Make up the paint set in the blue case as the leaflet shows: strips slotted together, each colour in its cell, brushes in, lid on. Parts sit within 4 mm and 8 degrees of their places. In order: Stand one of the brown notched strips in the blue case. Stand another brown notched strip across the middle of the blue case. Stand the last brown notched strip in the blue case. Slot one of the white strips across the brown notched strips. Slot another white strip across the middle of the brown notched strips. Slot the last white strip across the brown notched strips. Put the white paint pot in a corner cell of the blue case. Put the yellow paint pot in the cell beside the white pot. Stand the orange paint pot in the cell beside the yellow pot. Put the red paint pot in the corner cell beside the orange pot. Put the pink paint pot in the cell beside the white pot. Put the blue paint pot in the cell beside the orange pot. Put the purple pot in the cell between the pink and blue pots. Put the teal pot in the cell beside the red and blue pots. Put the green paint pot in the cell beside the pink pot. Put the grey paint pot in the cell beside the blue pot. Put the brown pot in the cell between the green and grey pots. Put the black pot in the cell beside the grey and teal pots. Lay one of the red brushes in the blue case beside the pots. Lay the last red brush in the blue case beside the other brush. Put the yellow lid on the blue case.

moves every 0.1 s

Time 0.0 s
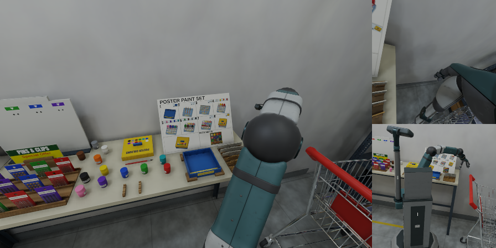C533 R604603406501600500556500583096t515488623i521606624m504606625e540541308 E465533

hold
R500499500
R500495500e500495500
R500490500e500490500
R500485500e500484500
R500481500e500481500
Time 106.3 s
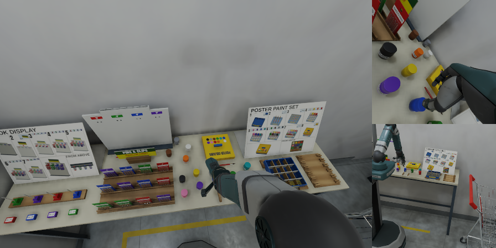C551 R533680324520597510473496596024t515520624i515574625m506544574e534550253 E583552

hold
hold
hold
hold
R496495506
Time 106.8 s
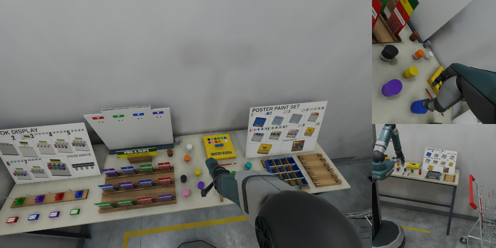C551 R532681324520598510473496596024t515520624i515574625m506544574e533550253 E583552

R491492514499499501500
R483494525499498501500
R477498533499497501500
R473501540499497501500
R471502543498497501500
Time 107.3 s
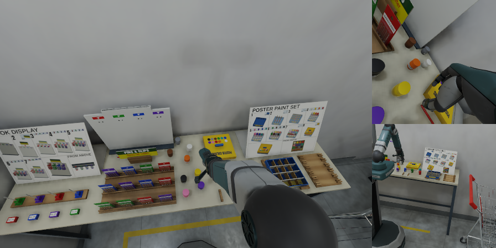C551 R524679338518598509470497595024t515520624i515575625m506544574e530554257 E583552

R469503544498497501500
R469503543499497501500
R471503541500497501500
R475502536500497501500
R480501528
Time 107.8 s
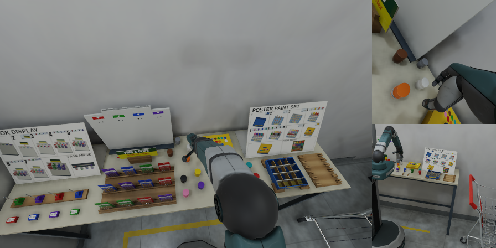C551 R509680359516598506465500594024t515520624i515575625m506544574e524568266 E583552

R486501519500499500500
R492500509500499500500
hold
hold
hold
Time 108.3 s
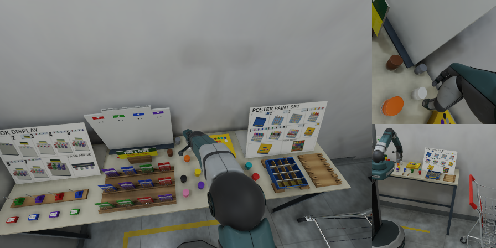C551 R506680364516599506463500593024t515520624i515575625m506544574e522572268 E583552

R498506501
R497512501
R497517501500499500500
R498517500
R499515500
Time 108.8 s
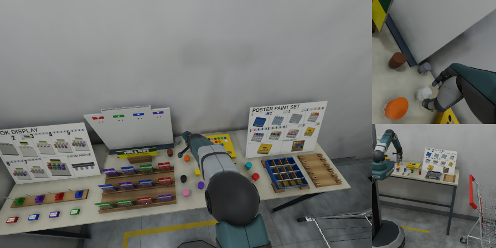C551 R505686365516599506463500593024t515520624i515575625m506544574e521577270 E583552

R500511500
R500506500
hold
hold
hold
Rt500506500i500490500
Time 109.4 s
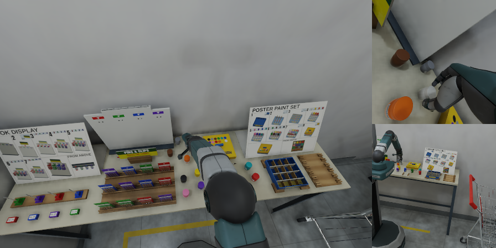C551 R504690365516599506463500593024t515520624i515575625m506544574e521579271 E583552

hold
Rt500505500i500495500
Rt500501500
Rt500505499i501495499m500500499
Rt501510498i502489498m500500497
Rt501513497i502487497
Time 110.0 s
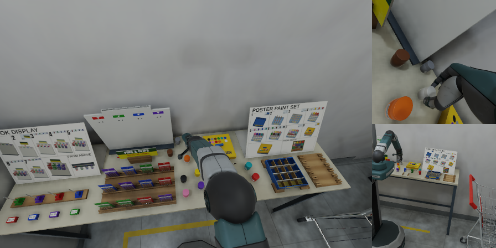C551 R504690365516599506463500593016t515525624i516567625m506544573e521579270 E583552

Rm500500497
R500494500t501514497i501487496m500500497
R500484500m500500497
R504472499500501500500m500500497
R510463497500502500500
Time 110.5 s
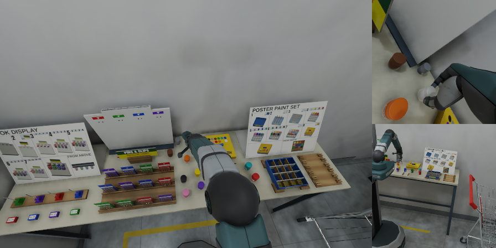C551 R505684365516599506463500593015t515525624i515566625m507544568e522575269 E583552

R523466494500504500500m500500497
R540479491500507500500
R552492489499509500500m500500497
R556498488499510500500
R557499488500510500500
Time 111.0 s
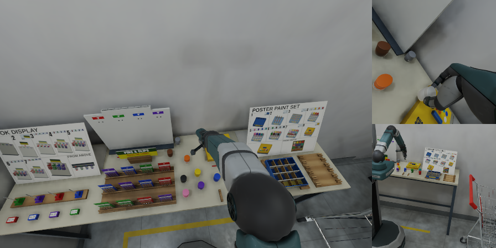C551 R525674360516599504475500597015t515525624i515566625m507544564e530564264 E583552

R557500487500510500500m500501499
R558500488500510500500
R558501488499509499500
R558500488500509499500
R558500487500510500500
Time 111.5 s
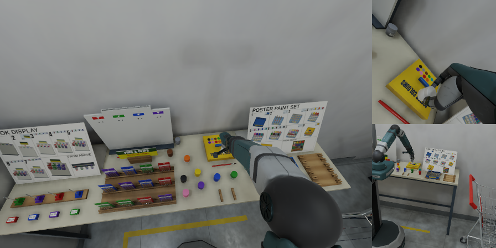C551 R553674354517599502491500600015t515525624i515566625m507545563e543561261 E583552

R558500487500510500500
R558500487500510500500
R558500487500510499500
R557500487500509499500
R558500487499509499500
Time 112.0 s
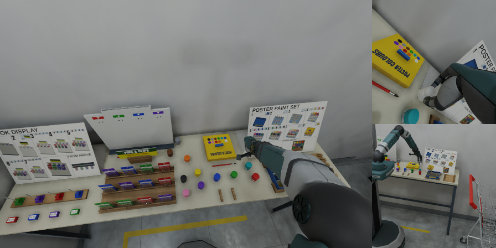C551 R582675347517599499509500600015t515525624i515566625m507545563e555561258 E583552

R558500487499510500500
R556500488500510500500
R553500488500509500500
R545500490500507499500
R534500492500505499500
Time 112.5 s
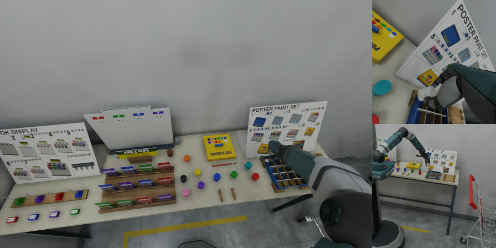C551 R608675341516599495525500597015t515525624i515566625m507545563e566564256 E583552

R521500494500503500500
R509500497500502500500
hold
hold
hold
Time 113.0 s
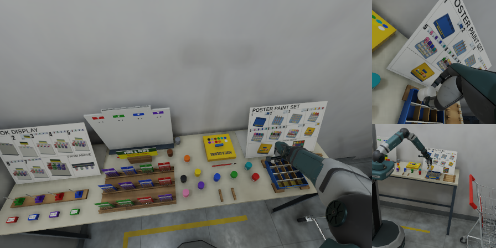C551 R614675340516599495528500596015t515525624i515566625m507545563e569565255 E583552

R502509499
R503518499
R502525499
R501526500
R500523500
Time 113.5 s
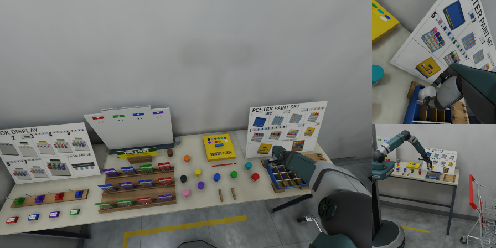C551 R615685340516599494528501596015t515525624i515566625m507545563e570570258 E583552

R500517500
R500509500
hold
hold
Rt500511498i501490498
Rt500504499i501497499
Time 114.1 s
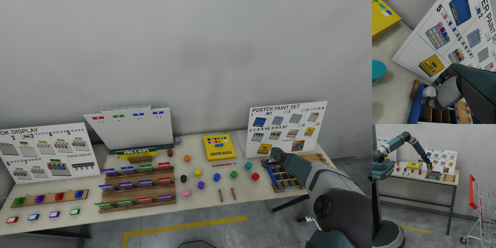C551 R615689340516599495528500596015t515525624i515566625m507545563e571573259 E583552

Rt500499500i500501500
Rt500497500i500503500
Rt500496500i500503500
hold
Ri500502500m500499503
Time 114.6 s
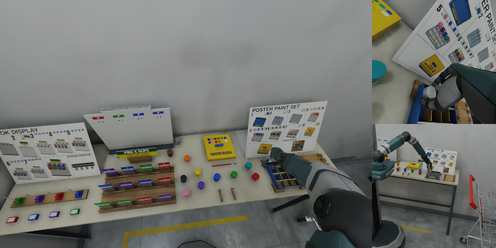C551 R615689340516599495528500596021t515521624i515570625m507545563e571573259 E583552

Rt501500500i500502500m500499507
R500498500t500501500m500498507
R499491499m500500506
R496483499m500500504
R483479497500497499500
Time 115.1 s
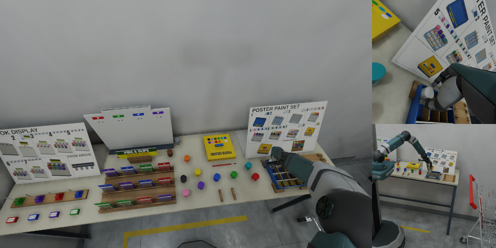C551 R614685339516599495528500596021t515521624i515572625m507543572e570571258 E583552

R467482496500494499500m500500502
R455489494500492499500
R449496494499491500500
R447500493499491500500
R447500493499491500500
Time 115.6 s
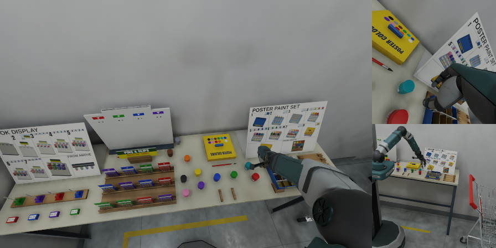C551 R592680337518598497515500599021t515521624i515572625m507543574e560561256 E583552

R446500494500491500500
R446500494500490500500
R446501494500490500500
R446501493500490500500
R445500493500491501500
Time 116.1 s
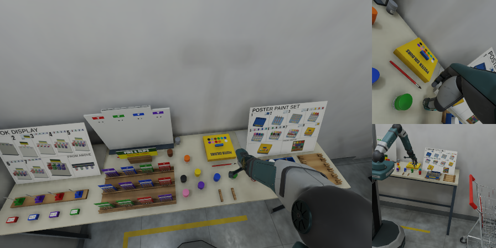C551 R566680334520598501498500600021t515521624i515572625m507543574e548555256 E583552

R445500493499491501500
R445500494499490501500
R446501493500490501500
R445500493500490501500
R446500493500490501500
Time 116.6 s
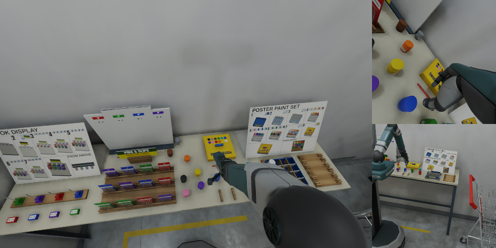C551 R538681330518598503480500598021t515521624i515572625m507543574e536553255 E583552

R449500494500491501500
R454500494500492501500
R464500496500494501500
R474500497500496501500
R486500498
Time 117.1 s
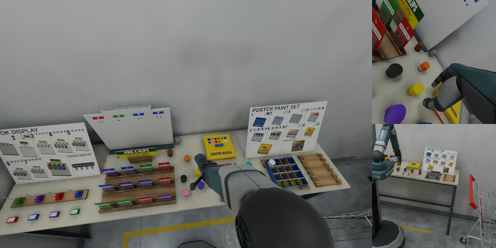C551 R519681328516598506468500595021t515521624i515572625m507543574e527552254 E583552

hold
hold
R499500500
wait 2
R495504498500499500500t500498500i500502500
R491510497500498500500
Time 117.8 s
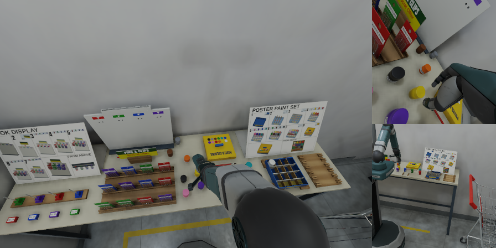C551 R516681328516599506467500594022t515521624i515573625m507543574e526553255 E583552

R492516498500498500500
R496518499
R499516499
R500512499
R500507500
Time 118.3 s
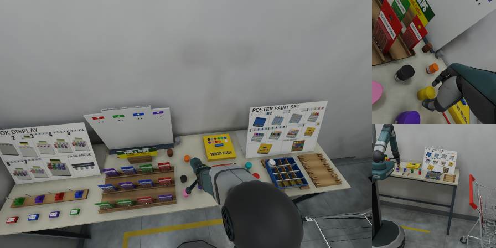C551 R514689327516599506465500594024t515520624i515574625m507543574e525558259 E583552

hold
hold
hold
Rt500506500i500495500
hold
Ri500495500
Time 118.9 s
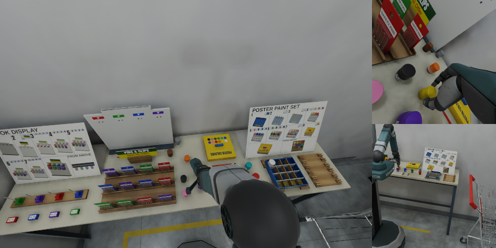C551 R514690327516599506465500594018t515524624i515571625m507543574e525558259 E583552

Rt500505500i500495500
Rt500499500i500497500
Rt501504499i501495499
Rt501509498i502491498m500500497
Rt501514497i502488497
R500494500m500500497
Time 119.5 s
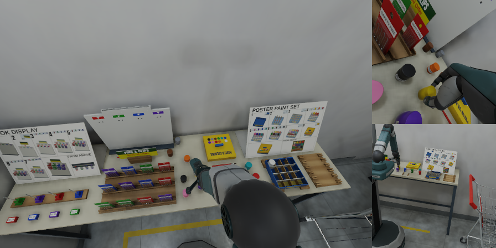C551 R514690327516599506465500594014t515526624i516568625m507543572e525558259 E583552

R500484500t501514497i501487497m500500497
R503472500m500500497
R509462500500502500500m500500497
R523463502500504500500m500500497
R540474505500507499500
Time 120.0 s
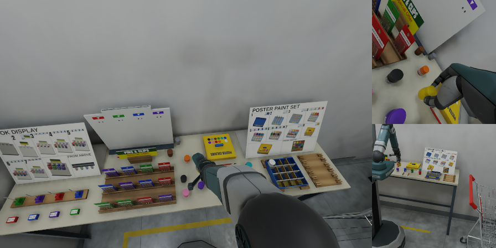C551 R519676328516598506468499595014t515527624i515568626m507543567e528549251 E583552

R551485507499509499500m500500497
R556491508499510499500
R558492507500510499500
R559492507501511499500m500501499
R558493507500511499500
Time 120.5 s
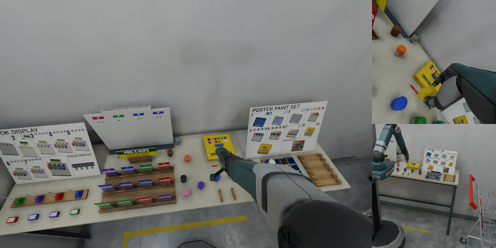C551 R546670331518598503485500599014t515527624i515568626m507544564e539547249 E583552

R558495507500510499500
R559496508500510499500m500501499
R559498507500510499500
R559501507500510499500
R559503507500510500500
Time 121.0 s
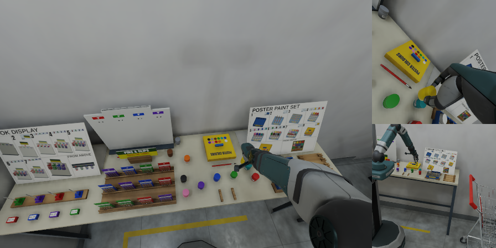C551 R575669335519598499503501600015t515527624i515568626m507545563e551550250 E583552

R559505506500510500500
R559506506501510500500
R558507506501510500500
R558507506501510500500
R556507506501509500500
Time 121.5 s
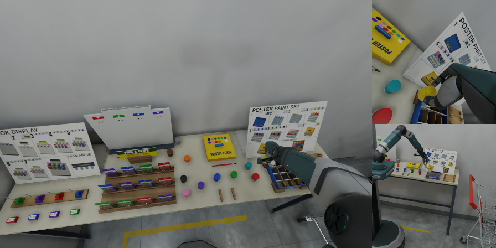C551 R604672338518598495522501598015t515527624i515568626m507545563e564559254 E583552

R553507506501509500500
R544506505501507500500
R533504503501505500500
R520502501501503500500
R509501500
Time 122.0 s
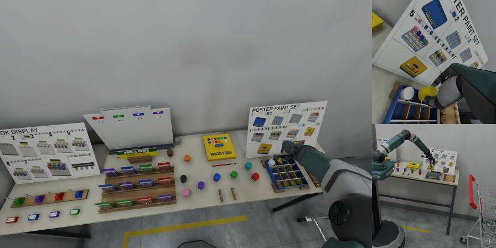C551 R624675341516599494532500595015t515527624i515568626m507545563e573568255 E583552

hold
R500500500500500500500
hold
hold
R499509499
R499519499
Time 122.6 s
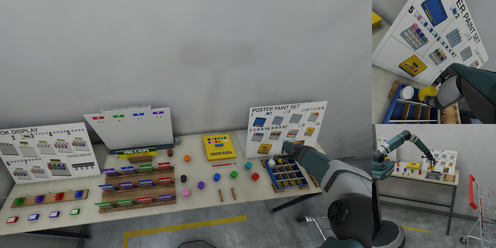C551 R624677341516599494533500594015t515527624i515568626m507545563e573569256 E583552

R499526499
R500526500
R500522500
R500517500
R500509500
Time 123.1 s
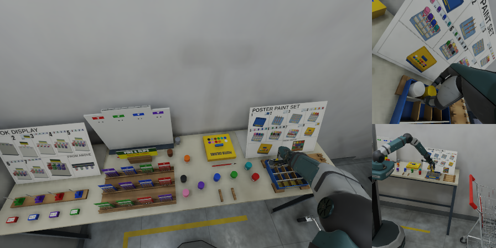C551 R624689341516599494533500594015t515527624i515568626m507545563e575577259 E583552

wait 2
Rt500510497i501490497
Rt500503499i500496499
Rt500499500i500501500
R500500499t500497500i500503500
Rt500496500i500505500
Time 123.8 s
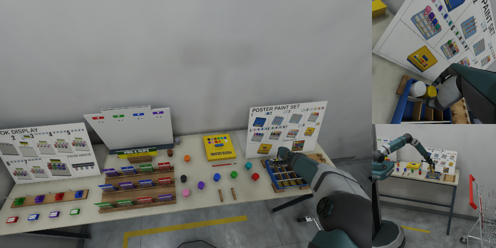C551 R624689340516599494533500594019t515524624i515570625m507545563e575577259 E583552

hold
Rt500497500i500502500m500499503
R500500500t500499500m500499507
R500498500i500499500m500498507
R499490500m499500506
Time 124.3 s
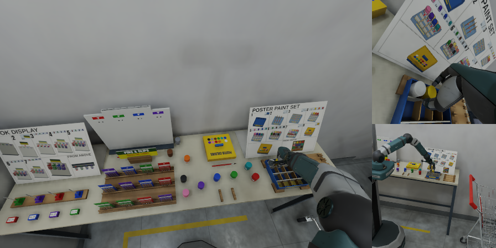C551 R624688340516599494533500594022t515521624i515573625m507543570e575577259 E583552

R496482500500499500500m499500505
R482480501500497500500m500500502
R466482501500494500500m500500502
R453489502500492500500
R447496502499492500500
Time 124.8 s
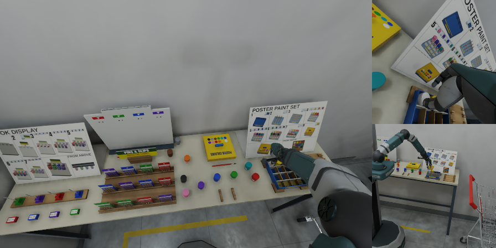C551 R609680341517598496524500597022t515521624i515573625m506543573e569568258 E583552

R446500502499491500500
R445500502500491500500
R444500503500491500500
R444501503500491501500
R444500503500491501500
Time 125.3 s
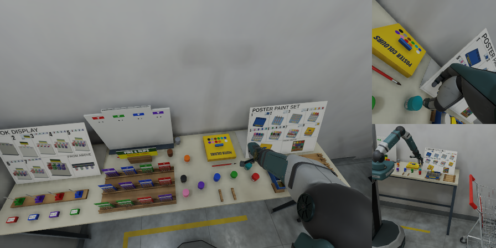C551 R584680343518598498510500600022t515521624i515573625m506543574e557562259 E583552

R444500503500491501500
R444500503500491501500
R444500503499491501500
R444500502499491501500
R444500502500491501500
